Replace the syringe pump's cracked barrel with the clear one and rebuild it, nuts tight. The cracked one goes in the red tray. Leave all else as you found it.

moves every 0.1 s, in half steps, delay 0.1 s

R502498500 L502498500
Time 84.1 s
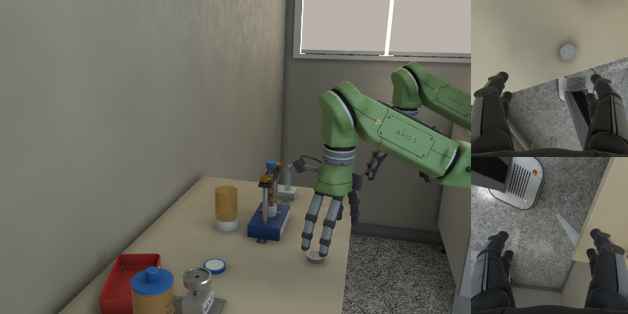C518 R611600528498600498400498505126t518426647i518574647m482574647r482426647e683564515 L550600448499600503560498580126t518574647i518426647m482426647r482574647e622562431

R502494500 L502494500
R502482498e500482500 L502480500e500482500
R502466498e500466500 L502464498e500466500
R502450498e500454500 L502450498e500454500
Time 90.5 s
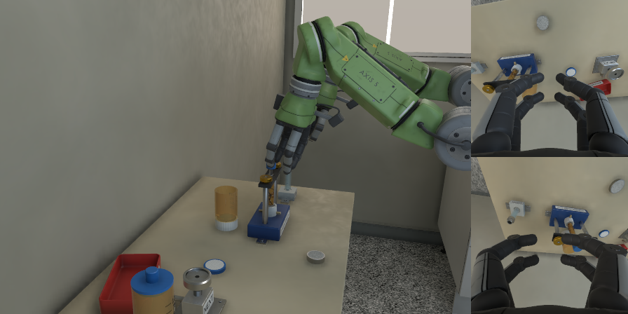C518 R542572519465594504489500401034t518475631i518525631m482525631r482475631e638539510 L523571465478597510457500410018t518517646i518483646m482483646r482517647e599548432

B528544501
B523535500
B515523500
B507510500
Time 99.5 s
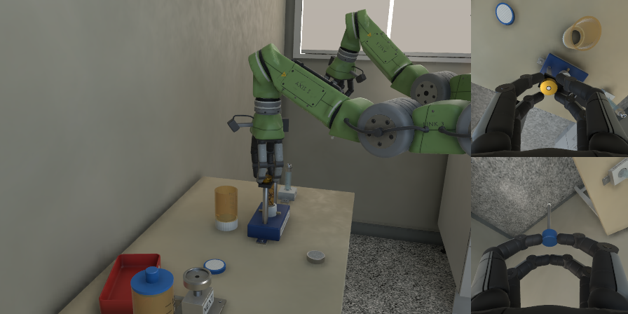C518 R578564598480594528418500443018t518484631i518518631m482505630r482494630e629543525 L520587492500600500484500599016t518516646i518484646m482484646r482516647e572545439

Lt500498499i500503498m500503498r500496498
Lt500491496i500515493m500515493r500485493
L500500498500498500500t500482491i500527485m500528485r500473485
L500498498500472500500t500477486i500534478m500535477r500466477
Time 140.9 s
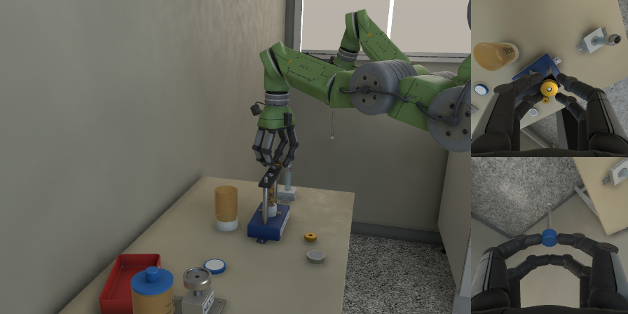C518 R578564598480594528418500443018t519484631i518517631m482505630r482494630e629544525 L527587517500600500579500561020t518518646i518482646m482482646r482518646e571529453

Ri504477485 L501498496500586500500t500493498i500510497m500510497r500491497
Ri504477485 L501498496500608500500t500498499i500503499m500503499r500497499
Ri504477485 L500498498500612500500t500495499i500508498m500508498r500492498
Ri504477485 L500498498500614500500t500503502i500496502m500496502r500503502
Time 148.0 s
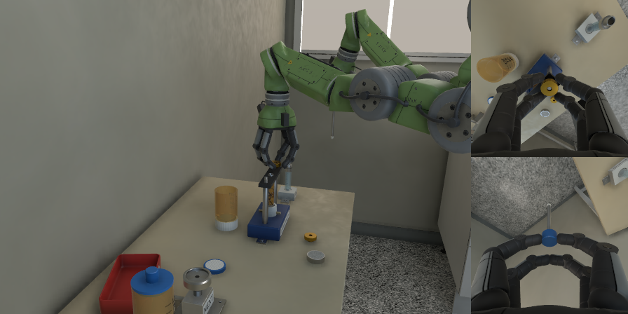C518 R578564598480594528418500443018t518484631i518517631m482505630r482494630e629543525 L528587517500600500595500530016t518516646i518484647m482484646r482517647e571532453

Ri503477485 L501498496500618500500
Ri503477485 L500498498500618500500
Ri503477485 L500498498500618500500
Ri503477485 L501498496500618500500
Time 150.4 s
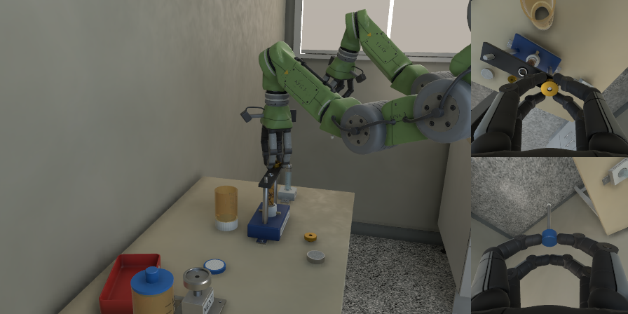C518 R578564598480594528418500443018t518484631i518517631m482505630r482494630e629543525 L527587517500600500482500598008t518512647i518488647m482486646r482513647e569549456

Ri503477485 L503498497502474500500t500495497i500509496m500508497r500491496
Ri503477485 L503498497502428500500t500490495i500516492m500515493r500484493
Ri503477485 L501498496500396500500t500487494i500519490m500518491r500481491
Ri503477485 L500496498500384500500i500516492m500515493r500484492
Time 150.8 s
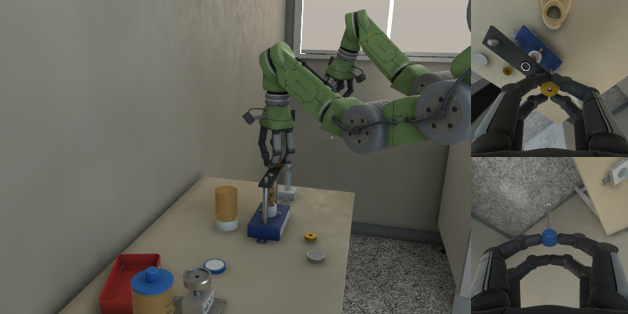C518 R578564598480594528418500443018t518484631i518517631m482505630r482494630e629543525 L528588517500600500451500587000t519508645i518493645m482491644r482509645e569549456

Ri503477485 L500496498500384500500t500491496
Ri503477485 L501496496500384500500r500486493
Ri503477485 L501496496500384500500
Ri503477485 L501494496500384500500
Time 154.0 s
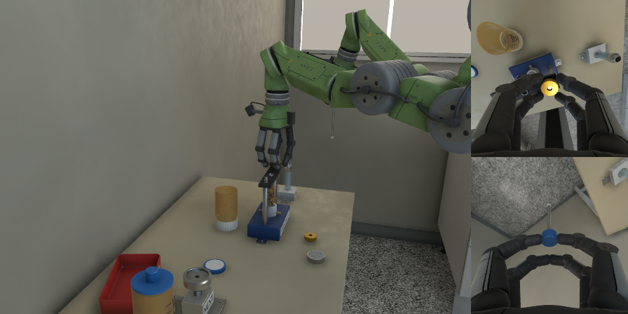C518 R578564598480594528418500443018t518484631i518517631m482505630r482494630e629543525 L528587517500600500566500575018t518517647i518482647m482483647r482517647e571529453

Ri503477485 L501498496500620500500r500499500
Ri503477485 L502498498500620500500
Ri503477485 L502500498500620500500
Ri503477485 L500498498500620500500
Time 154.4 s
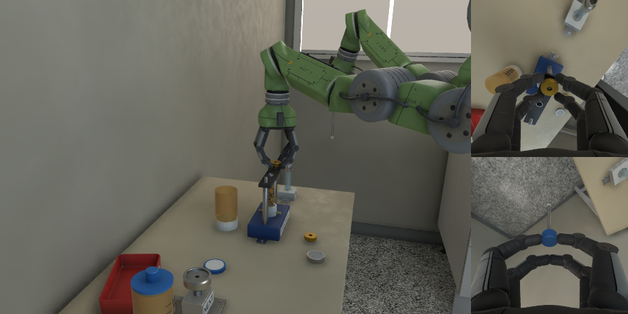C518 R578564598480594528418500443018t518484631i518517631m482505630r482494630e629543525 L528587517500600500600500500016t518516647i518483646m482483646r482516647e571533453

Ri503477485 L501498496500620500500
Ri503477485 L501498496500620500500
Ri503477485 L501500496500620498500
Ri503477485 L501498496500620500500
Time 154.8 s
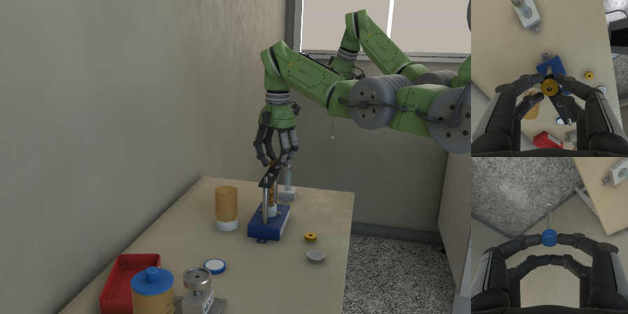C518 R578564598480594528418500443018t518484631i518517631m482505630r482494630e629543525 L528587517499600500564500423016t518516647i518483646m482483646r482516647e571536454

Ri503477485 L501498496500620500500
Ri503477485 L501500496500620500500
Ri503477485 L501500496500620500500
Ri503477485 L500498498500620500500
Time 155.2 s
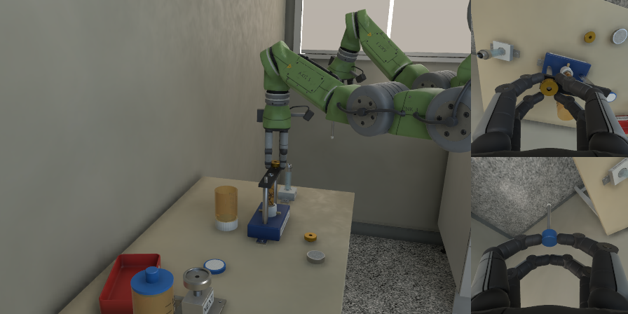C518 R578564598480594528418500443018t518484631i518517631m482505630r482494630e629543525 L528587517500600500482500402016t518516647i518483646m482483646r482516647e571540454

Ri503477485 L500498498500620500500
Ri503477485 L503498497500620500500
Ri503477485 L503498497500620500500
Ri503477485 L501498496500620500500
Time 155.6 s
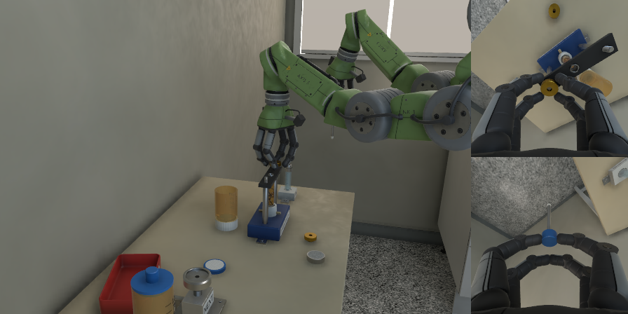C518 R578564598480594528418500443018t518484631i518517631m482505630r482494630e629543525 L528587517500600500413500451016t518516647i518483646m482483646r482516647e570543454

Ri503477485 L501498496500620500500
Ri503477485 L501498496500620500500
Ri502477485 L500498498500620500500
Ri502477485 L500498498500620500500
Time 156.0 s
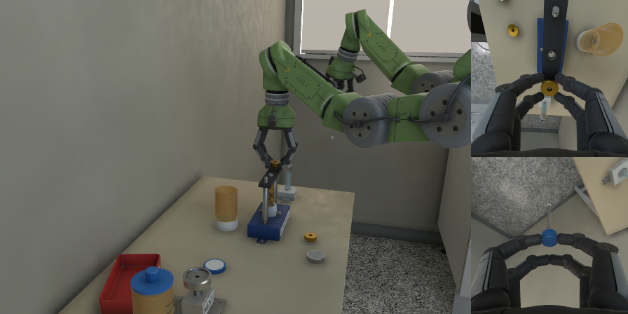C518 R578564598480594528418500443018t518484631i518517631m482505630r482494630e629543525 L527587517500600500406500535016t518516647i518483646m482483646r482516647e570546455

Ri502477485 L501498496500620500500
Ri502477485 L503498497502620500500
Ri502477485 L503500497502620500500
Ri502477485 L501498496500594500500t500495500i500504501m500504501r500495500
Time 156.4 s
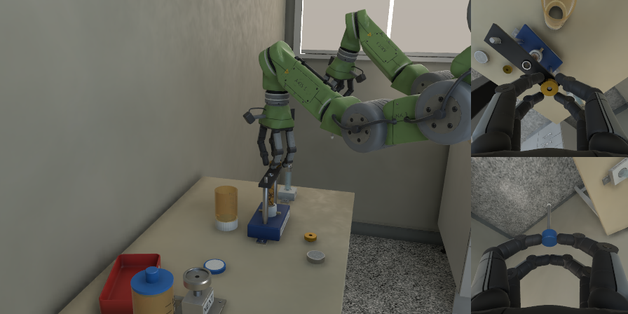C518 R578564598480594528418500443018t518484631i518517631m482505630r482494630e629543525 L528587517500600500467500594016t518516647i518483646m482483646r482516647e569548456

Ri502477485 L501498496500548500500
Ri502477485 Li500505500m500505500r500495500
Ri502477485 Lt500497498i500505498m500504498r500496498
Ri502477485 L501498496500472500500t500492496i500511495m500511495r500489495
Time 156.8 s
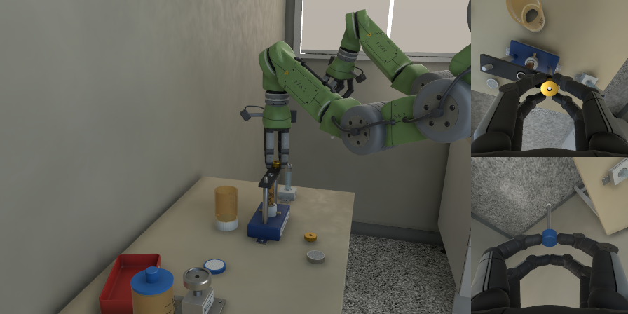C518 R578564598480594528418500443018t518484631i518517631m482505630r482494630e629543525 L528587517500600500499500600008t518512647i518487647m482487647r482512647e569550456

Ri502477485 L501498496500424500500t500489495i500516493m500515493r500484493
Ri502477485 L501496496500390502500t500489495m500515493r500485493
Ri502477485 L501496496500380502500t500490496i500513494r500486494
Ri502477485 L501496496502378500500t499490496i500514493m500516493r500485493
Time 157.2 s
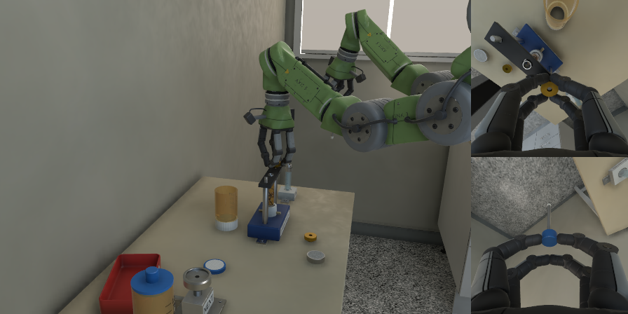C518 R578564598480594528418500443018t518484631i518517631m482505630r482494630e629543525 L528587517500600499445500583000t519507644i518493645m482491645r482507645e569548456

Ri502477485 L500494498502378500500t499490496i500514493m500516493r500484492
Ri502477484 L501496496500378500500t499491496m500515493r500485493
Ri502477484 L501494496500380500500t499496498i500510496m500511496r500489495
Ri502477485 L501494496500380500500t499499499i500506497m500507497r500493497
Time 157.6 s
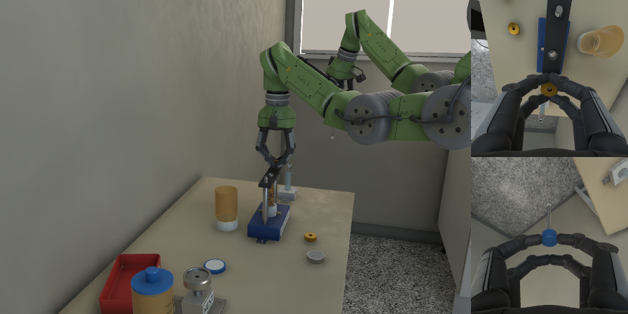C518 R578564598480594528418500443018t518484631i518517631m482505630r482494630e629543525 L528587517500600500401500510000t519504644i518494644m482493644r482506645e570544455

Ri502477485 L501496496500378500500t499500500i500504499m500504499r500495498
Ri502477485 L501496496500378500500t499501500i500502499m500503499r500497499
Ri502477484 L501496496500378500500t499501501i500501500m500502500r500498500e498482498
Ri502477484 L501496496500378500500t499502501i500501500m500501500r500499500
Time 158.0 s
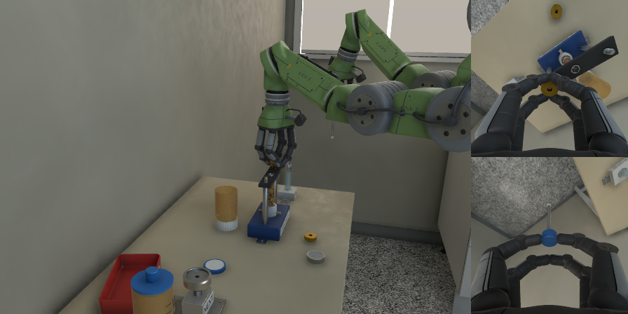C518 R578564598480594528418500443018t518484631i518517631m482505630r482494630e629543525 L528587517500600500429500430000t519506645i518493645m482492645r482508646e571539454

Ri502477485 L501496496500378500500i500499500m500501500r500499500
Ri502477485 L501498496500378500500m500501500r500499500
Ri502477485 L501498496502378500500t499502501e500484500
Ri502477484 L501498496502378500500m500501500r500500499
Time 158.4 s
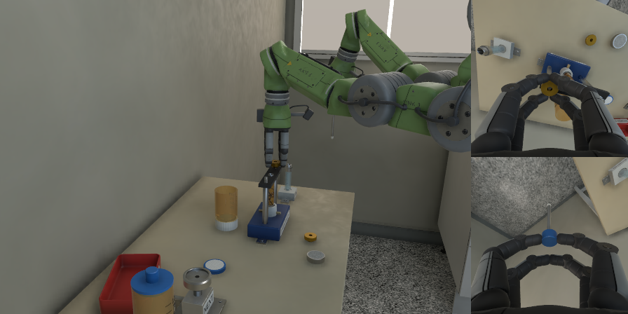C518 R578564598480594528418500443018t518484631i518517631m482505630r482494630e629543525 L527587517500600500510500400000t519507645i518492645m482491646r482508646e571535454

Ri502477484 L501498496500378500500m500500499
Ri502477484 L501498496500378500500i500499501
Ri502477485 L501498496500378500500m500499500
Ri502477485 L503496497502380500500e498490500
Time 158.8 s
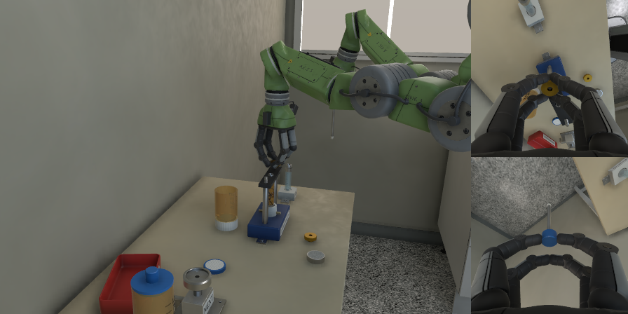C518 R578564598480594528418500443018t518484631i518517631m482505630r482494630e629543525 L527587517500600500583500444000t519507646i518492646m482491645r482509646e571531453

Ri502477484 L503496497502380500500e498498502
Ri502477484 L503498497500378500500t499500500m500501500r500499500e498504502
Ri502477484 L501498496500378500500e497498503
Ri502477485 L503498497500378500500e498500502
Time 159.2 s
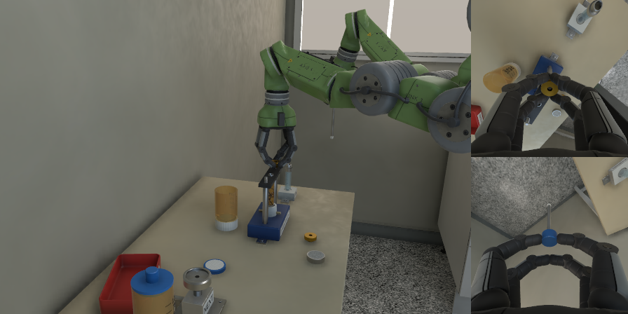C518 R578564598480594528418500443018t518484631i518517631m482505630r482494630e629543525 L527587517500600500596500529000t519507646i518491646m482490646r482509646e571530453

Ri502477485 L503498497500378500500
Ri502477484 L503498497500404500500t499502501i500499500m500501500e498492502
Ri502477484 L501498496500450500500t499505501i500496500m500498500r500503500
Ri502477484 L503498497500484500500t499508501i500493500m500495500r500506500
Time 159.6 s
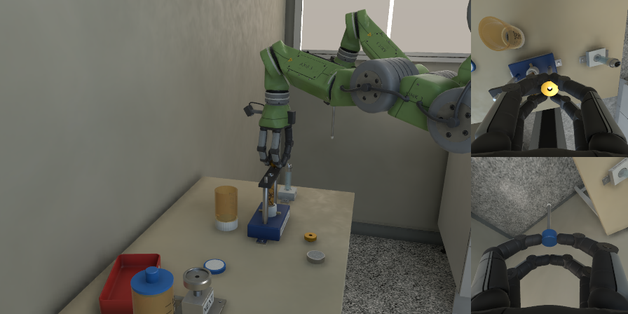C518 R578564598480594528418500443018t518484631i518517631m482505630r482494630e629543525 L527587517500600500551500586000t519507646i518491646m482490646r482509646e571528453

Ri502477485 Lt499508500m500494500r500507500
Ri502477485 Lt499507500i500494500r500507500
Ri502477484 Lt500503500r500504500
Ri502477484 Li500499500r500501500
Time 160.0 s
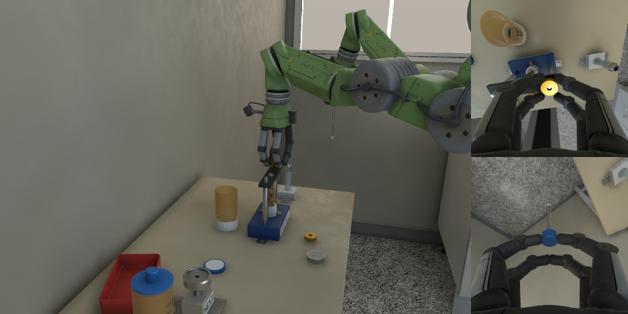C518 R578564598480594528418500443018t518484631i518517631m482505630r482494630e629543525 L528587517500600500548500588016t518516646i518484646m482484646r482516646e571528453

Ri502477484 L499500496502526500500
Ri502477485 L499500496502570500500t500499500
Ri502477485 L501500496500602500500
Ri502477484 L500498498500614500500
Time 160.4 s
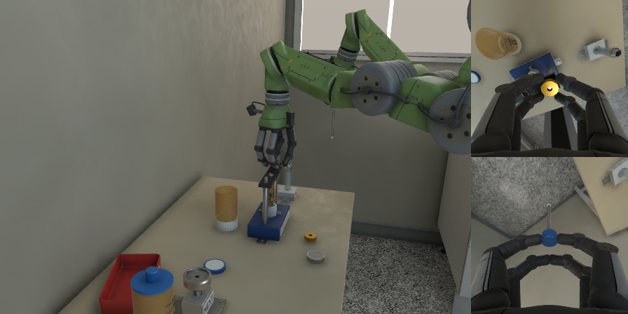C518 R578564598480594528418500443018t518484631i518517631m482505630r482494630e629543525 L527587517500600500573500568017t518516646i518484646m482483646r482517646e571529453

Ri502477484 L502498498500616500500
Ri502477484 L500498498500616500500
Ri502477485 L501498496500616500500
Ri502477485 L501498496500616500500
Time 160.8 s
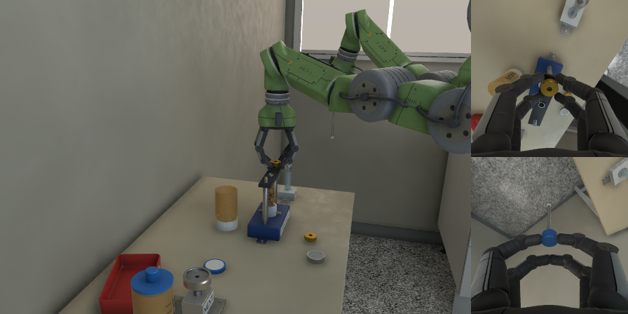C518 R578564598480594528418500443018t518484631i518517631m482505630r482494630e629543525 L527587517500600500600500490016t518516646i518484646m482483646r482517646e571533453

Ri502477484 L501498496500616500500
Ri502477484 L501498496500616500500
Ri502477484 L500498498500616500500
Ri502477485 L501500496500616500500
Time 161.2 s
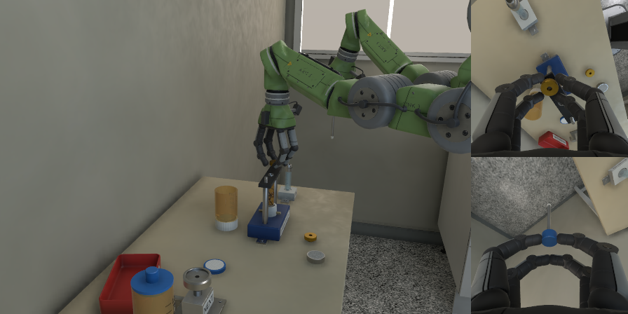C518 R578564598480594528418500443018t518484631i518517631m482505630r482494630e629543525 L527587517500600500559500419016t518516646i518484646m482483646r482516646e571536454

Ri502477485 L502500498500616500500
Ri502477484 L503498497500614500500
Ri502477484 L501498496500614500500
Ri502477484 L501498496500616500500
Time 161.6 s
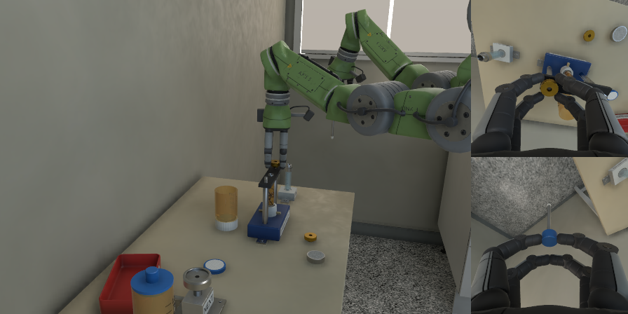C518 R578564598480594528418500443018t518484631i518517631m482505630r482494630e629543525 L528587517500600500479500402016t518516646i518484646m482483646r482516646e571539454

Ri502477485 L501498496500616500500
Ri502477485 L500498498500616500500
Ri502477484 L500498498500616500500
Ri502477484 L501498496500616500500
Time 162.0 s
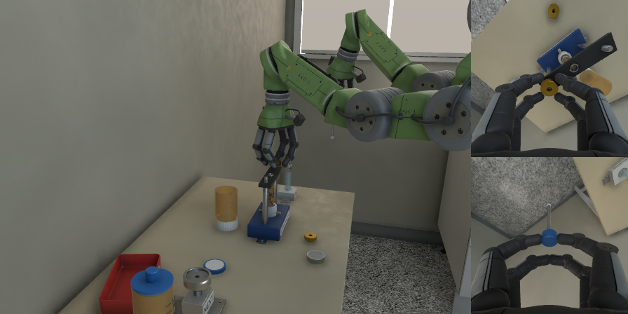C518 R578564598480594528418500443018t518484631i518517631m482505630r482494630e629543525 L527587517500600500413500451016t518516646i518484646m482483646r482516646e570542454

Ri502477484 L501498496500616500500
Ri502477484 L503500497500616500500
Ri502477484 L503498497500614500500
Ri502477485 L501498496500614500500
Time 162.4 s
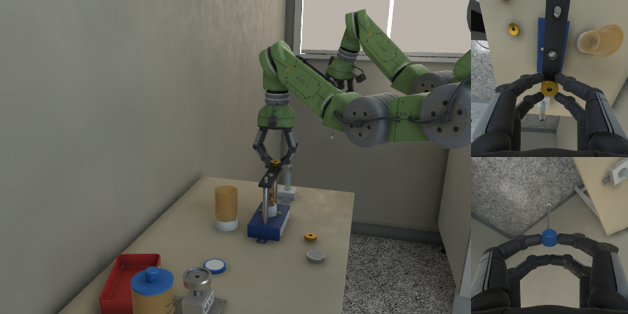C518 R578564598480594528418500443018t518484631i518517631m482505630r482494630e629543525 L528587517500600500405500532016t518516646i518484646m482483646r482516646e570545455

Ri502477485 L500498498500590500500t500496500i500504500m500505500r500496500
Ri502477484 L500498498500546500500
Ri502477484 Lt500496500
Ri502477484 Lt500499500i500501500m500501500
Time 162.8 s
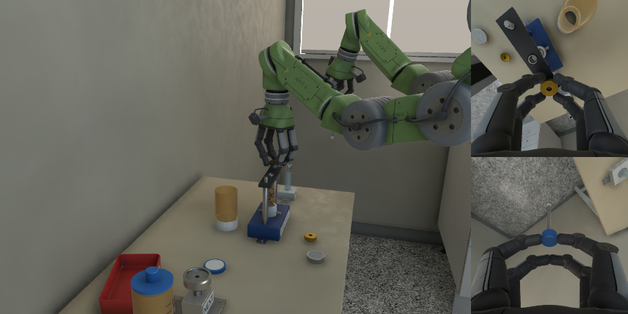C518 R578564598480594528418500443018t518484631i518517631m482505630r482494630e629543525 L527587517500600500434500575010t518513646i518487646m482487647r482514646e569547456

Ri502477484 Lt500497499i500505499m500505498r500496499
Ri502477484 Lt500496498i500506498m500507497r500494498
Ri502477484 L501500496500474500500t500497499i500504499m500505498r500496499
Ri502477484 L501498496500426500500t500497499i500503499m500504499
Ri502477484 L501498496500390500500i500504499m500504499r500497499
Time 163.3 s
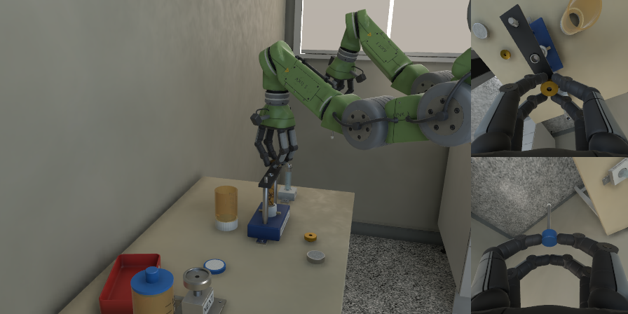C518 R578564598480594528418500443018t518484631i518517631m482505630r482494630e629543525 L528587517500600500424500565004t519510646i518490646m482490645r482510645e569547456

Ri502477484 L501498496502378502500
Ri502477484 L501498496500378502500t500497499i500504498m500505498r500497498
Ri502477484 L501498496500378500500t500496499i500505498m500507498r500495498
Ri502477484 L501498496500376500500e498484498
